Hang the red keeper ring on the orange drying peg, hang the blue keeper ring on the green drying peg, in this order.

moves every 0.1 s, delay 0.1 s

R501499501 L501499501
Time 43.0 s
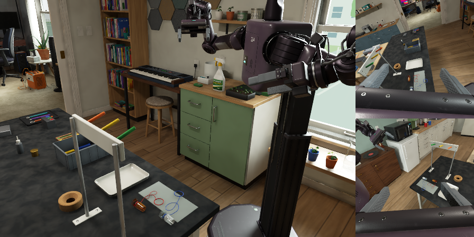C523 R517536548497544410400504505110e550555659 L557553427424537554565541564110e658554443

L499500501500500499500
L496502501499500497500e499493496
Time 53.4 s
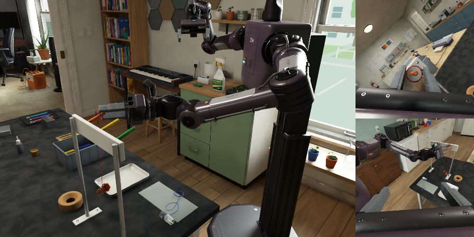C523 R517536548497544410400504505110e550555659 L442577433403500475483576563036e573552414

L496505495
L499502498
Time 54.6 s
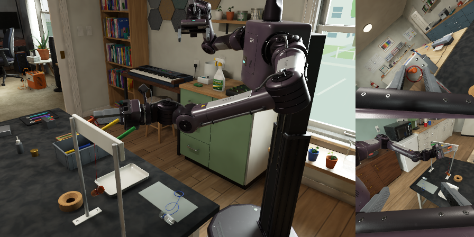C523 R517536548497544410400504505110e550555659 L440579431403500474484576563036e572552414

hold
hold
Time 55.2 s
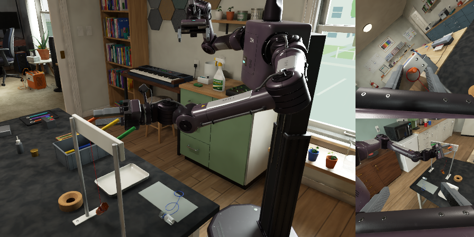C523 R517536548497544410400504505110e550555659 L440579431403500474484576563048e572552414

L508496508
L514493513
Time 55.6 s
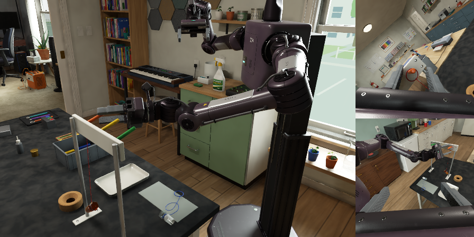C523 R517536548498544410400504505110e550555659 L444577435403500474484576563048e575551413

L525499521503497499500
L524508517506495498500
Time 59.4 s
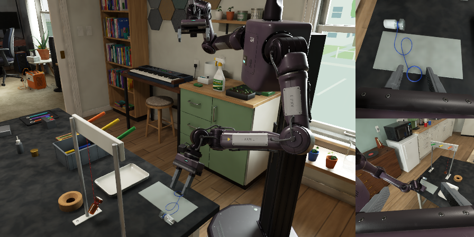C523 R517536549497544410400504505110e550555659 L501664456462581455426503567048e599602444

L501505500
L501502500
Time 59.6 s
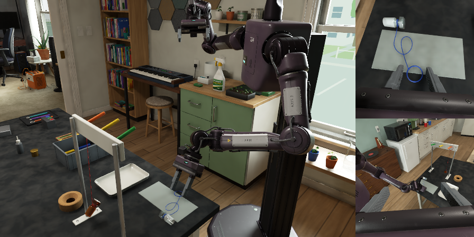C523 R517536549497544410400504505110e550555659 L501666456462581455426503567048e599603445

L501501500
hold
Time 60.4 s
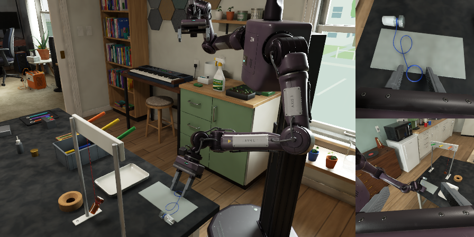C523 R517536549497544410400504505110e550555659 L501666456462581455426502567037e599603445

hold
hold
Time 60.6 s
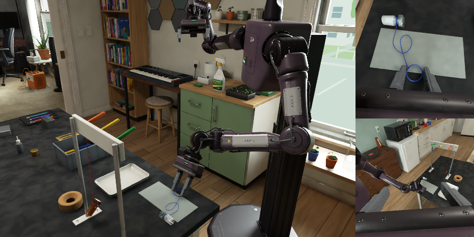C523 R517536549497544410400504505110e550555659 L501666456462581455426503567036e599603445

hold
L501497499
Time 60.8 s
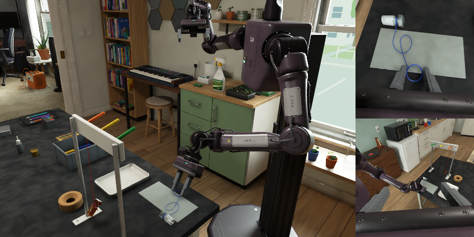C523 R517536549497544410400504505110e550555659 L501666456462581455426503567036e599603445

L501493498499500501500
L499486497499501502500
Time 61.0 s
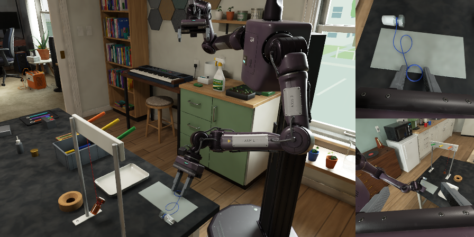C523 R517536549497544410400504505110e550555659 L501665456462581455426503567036e599602444

L498480495499502502500
L497471490498503504500
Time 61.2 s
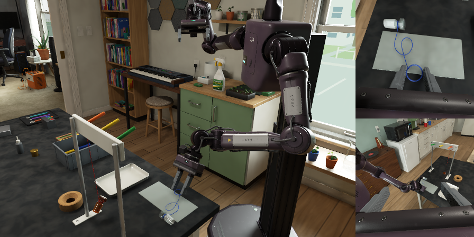C523 R517536548498544410400504505110e550555659 L501662455460580455427502568036e599601442

L496465485496505507500e508487484
L494461478495507510500e514485483
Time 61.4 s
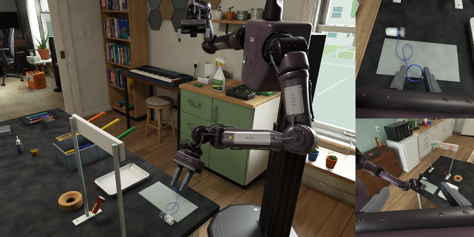C523 R517536549498544410400504505110e550555659 L500655452456577454429501570036e601597438

L492458474494508512500e519483482
L491457472493508513500e522482484
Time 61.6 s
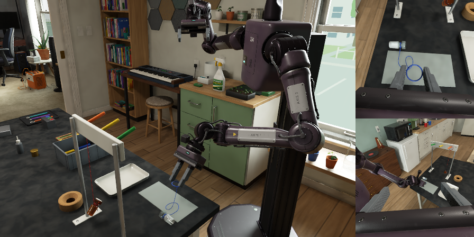C523 R517536549497544410400504505110e550555659 L498646447447571454433499574036e606593434

L491457471493508513500
L491457471493509513500
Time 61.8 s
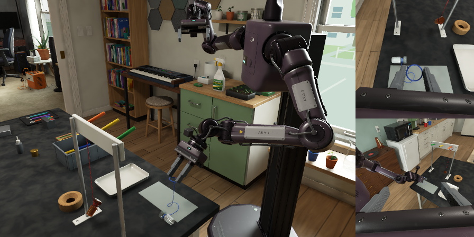C523 R517536548497544410400504505110e550555659 L496636441438563454438496578036e611589430

L491457472492509514500
L492456475493508514500e515473485
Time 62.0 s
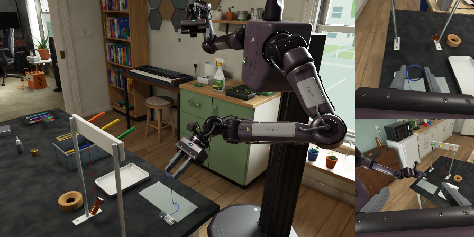C523 R517536548497544410400504505110e550555659 L494629436431556455443495582036e614586428

L494455478493506514500e513476488
L496454484494504514500e509481491
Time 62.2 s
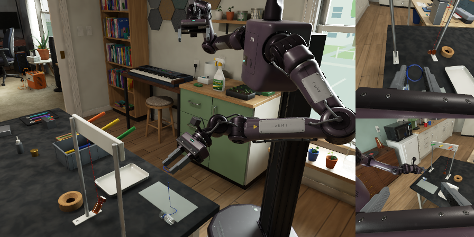C523 R517536548498544410400504505110e550555659 L492617429421543457450494586036e619576423

L497453489494502514500e506488495
L498455493494499513500
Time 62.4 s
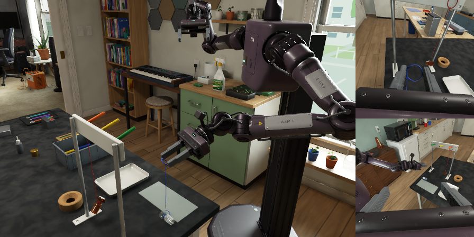C523 R517536548497544410400504505110e550555659 L491607426416533458453492588036e621573422

L498460495494496513500
L495466494494493513500
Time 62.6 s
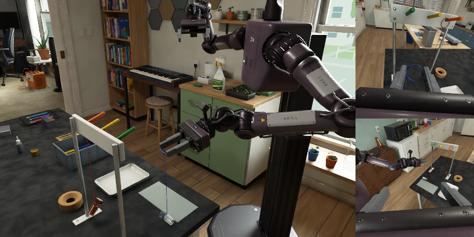C523 R517536548497544410400504505110e550555659 L490597424413522455453492588036e620574422

L493471492494492512500
L491477490494491511500
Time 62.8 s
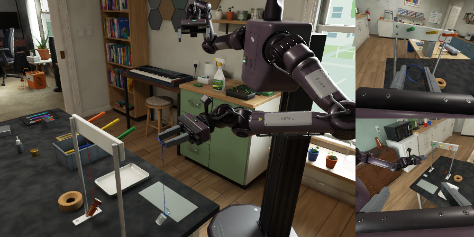C523 R517536548497544410400504505110e550555659 L489590423414512450449491585036e616579424

L490480490494489511500
L489481490494489511500
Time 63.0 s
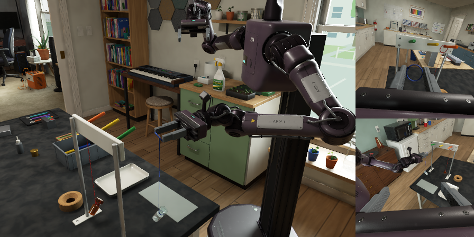C523 R517536548497544410400504505110e550555659 L486585420418503443443490582036e610587428

L489482491494490511500
L490482491495490511500
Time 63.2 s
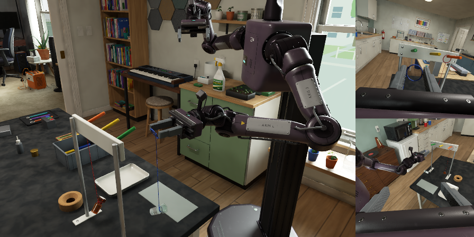C523 R517536548497544410400504505110e550555659 L483581418423493436437489577036e604593433

L491482491495490510500
L492484492495491508500
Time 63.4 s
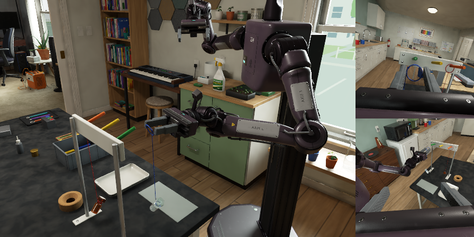C523 R517536548497544410400504505110e550555659 L481577416429484431432486572036e597597437

L494487494496493507500
L496491496497495505500
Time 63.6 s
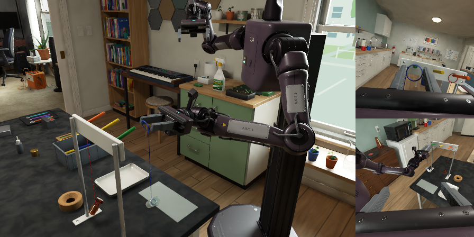C523 R517536548497544410400504505110e550555659 L479574414435478427429485568036e592599440

L499495497498497503500
L501497498
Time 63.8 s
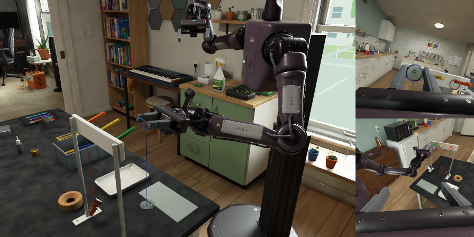C523 R517536548497544410400504505110e550555659 L478573413438474426427484566036e590600441

L501498500500500501500
hold
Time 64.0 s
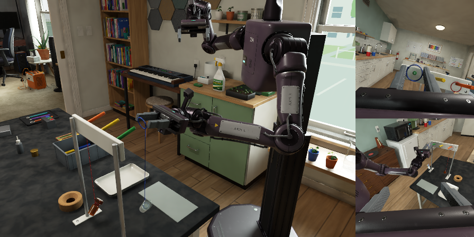C523 R517536548497544410400504505110e550555659 L478572413439474425427484566036e590600441

hold
hold
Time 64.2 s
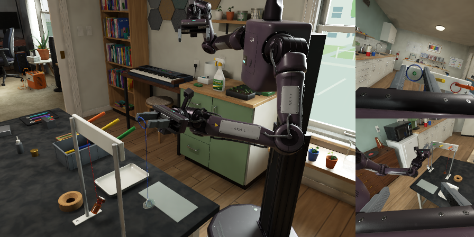C523 R517536548497544410400504505110e550555659 L478572413439473425427483566036e589600441

hold
L501500499
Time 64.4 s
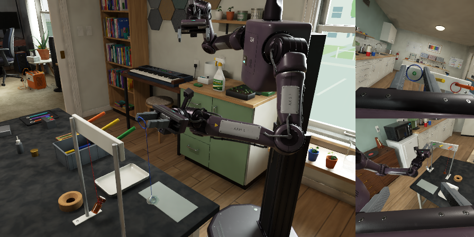C523 R517536548497544410400504505110e550555659 L478572413439473425427483566036e589600441

hold
hold
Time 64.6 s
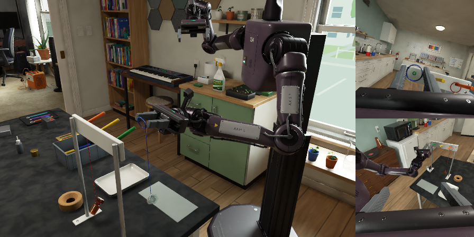C523 R517536548497544410400504505110e550555659 L478573413439473425427483566036e589600441

hold
L499500498
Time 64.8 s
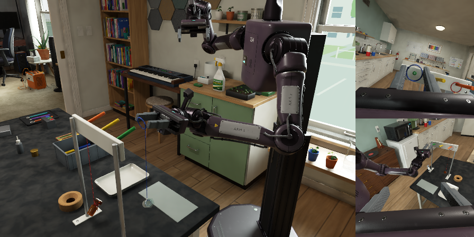C523 R517536548497544410400504505110e550555659 L478573413439473425427483566036e589600441

L496501496
L493502493
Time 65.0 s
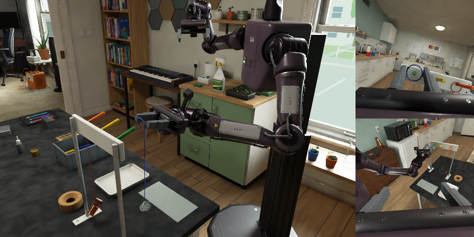C523 R517536548497544410400504505110e550555659 L477573412439473425427483566036e589600441

L491504491
L490504489
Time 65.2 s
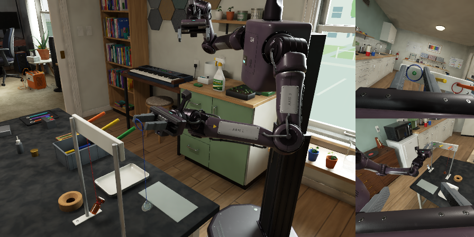C523 R517536548497544410400504505110e550555659 L475574410439473425427483566036e587600441

L490503488
L489503489
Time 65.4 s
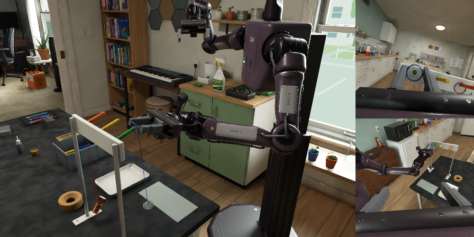C523 R517536548497544410400504505110e550555659 L472575408439473425427483566036e586599441

L490504489
L491505490
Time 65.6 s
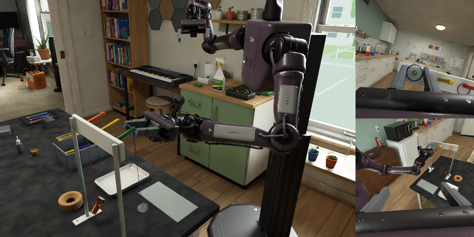C523 R517536548497544410400504505110e550555659 L470575406439473425427483566036e585599441

L492506491
L494506494
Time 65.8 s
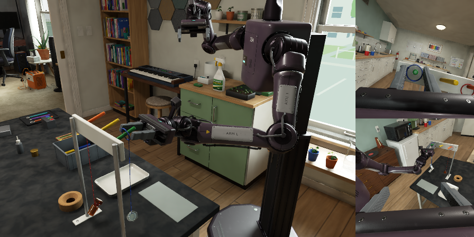C523 R517536548497544410400504505110e550555659 L467577403439473425427483566036e582599442

L497505496
L499503498
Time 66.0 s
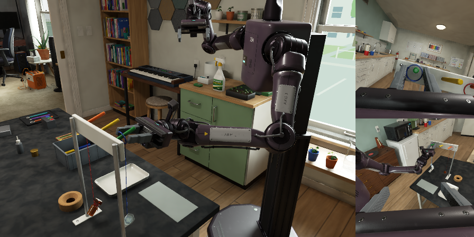C523 R517536548497544410400504505110e550555659 L466579401439473425427483566036e582599442

hold
hold
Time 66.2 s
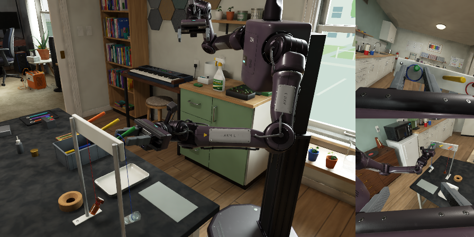C523 R517536548497544410400504505110e550555659 L465579401439473425427483566036e582599442

hold
hold
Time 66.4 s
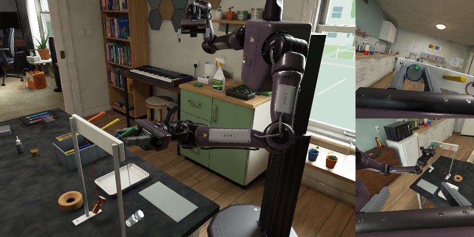C523 R517536548497544410400504505110e550555659 L465579401439474425427483566036e582599442

L501499501500500500513
hold
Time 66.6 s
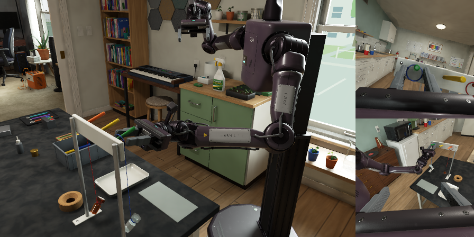C523 R517536548497544410400504505110e550555659 L465579401439474425427483566036e582599442

hold
hold
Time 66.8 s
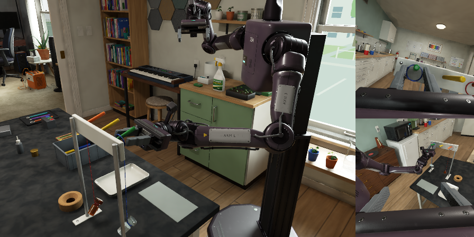C523 R517536548497544410400504505110e550555659 L465579401439474425427483566047e581599442

L502498500
L506497504
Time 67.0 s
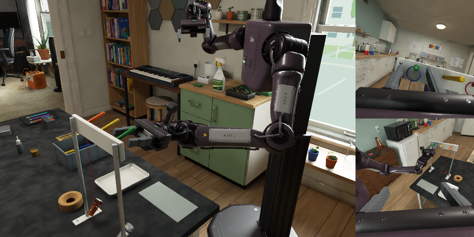C523 R517536548497544410400504505110e550555659 L465579401439474425427483566049e582599442

L511495509
L518492517
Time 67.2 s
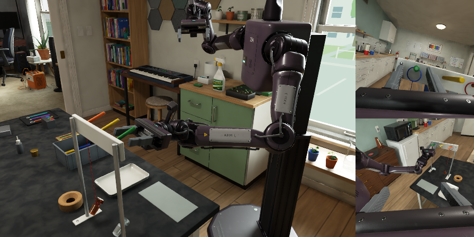C523 R517536548497544410400504505110e550555659 L467579403439474425427483566049e583599442

L523491523
L525494524
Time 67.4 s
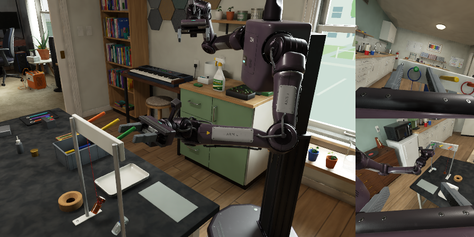C523 R517536548498544410400504505110e550555659 L471577407439474425427483566049e587600442

L524500523
L521512520
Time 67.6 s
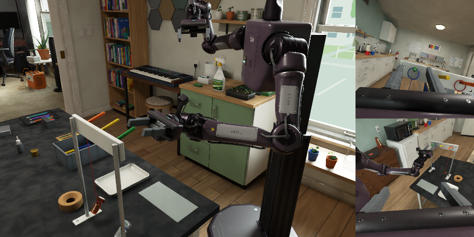C523 R517536548498544410400504505110e550555659 L476576412439474425427483566049e590601443

L517521516e512509513
L513519511e511511517
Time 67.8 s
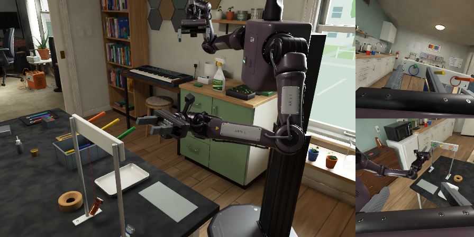C523 R517536549498544410400504505110e550555659 L480580417439474426427484566049e593603445

L509513507e507508513
L505506503
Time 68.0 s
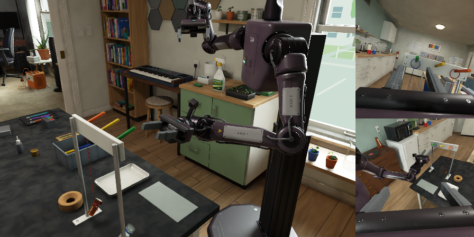C523 R517536548497544410400504505110e550555659 L483584419439474425427484566049e595605448

hold
hold
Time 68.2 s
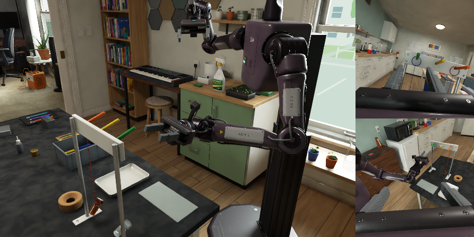C523 R517536549497544410400504505110e550555659 L483585419439474425427483566049e596605448

hold
hold
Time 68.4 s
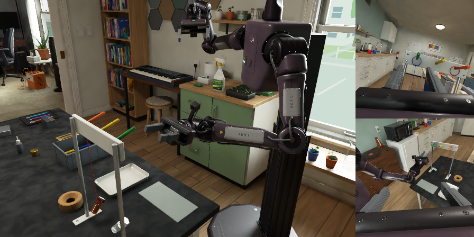C523 R517536548497544410400504505110e550555659 L483585419439474425427483566049e596605448

hold
hold
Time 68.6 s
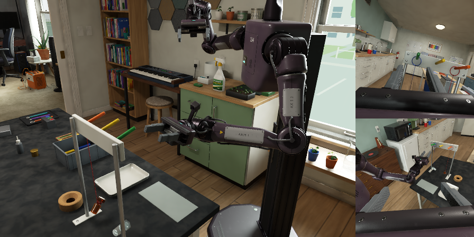C523 R517536548497544410400504505110e550555659 L483585419439474425427483566049e596605448

hold
L501500500
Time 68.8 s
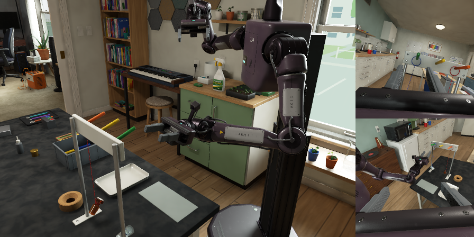C523 R517536548497544410400504505110e550555659 L483585419439474425427483566049e596605448

hold
hold
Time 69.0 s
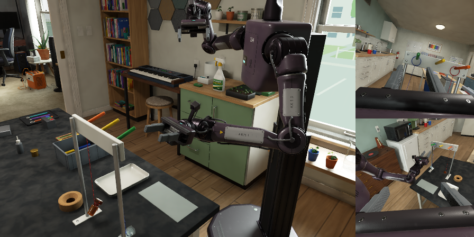C523 R517536548497544410400504505110e550555659 L483585419439474425427484566049e596605448

hold
hold
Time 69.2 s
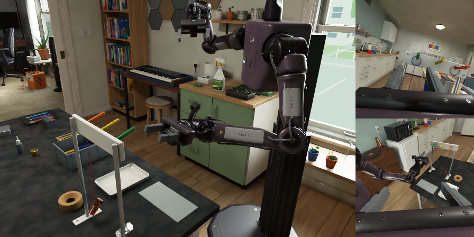C523 R517536548497544410400504505110e550555659 L483585419439474425427484566049e596605448

hold
hold
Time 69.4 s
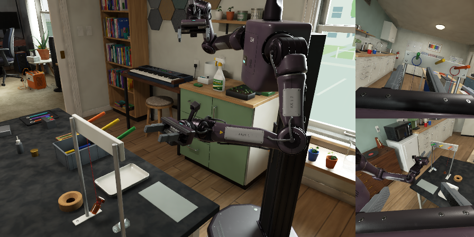C523 R517536548497544410400504505110e550555659 L483585419439474425427483566049e596605448

hold
hold
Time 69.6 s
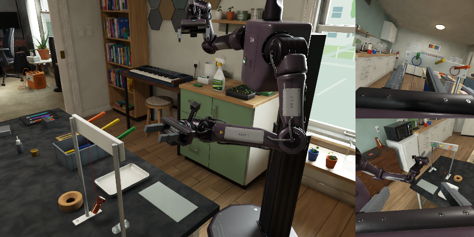C523 R517536548497544410400504505110e550555659 L483585419439474425427483566049e596605448

hold
hold
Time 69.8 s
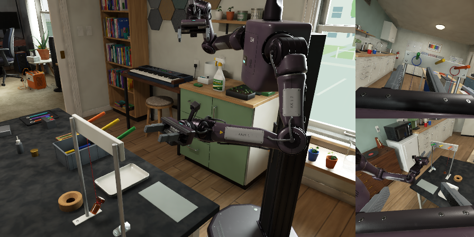C523 R517536548497544410400504505110e550555659 L483585419439474425427483566049e596605448

done
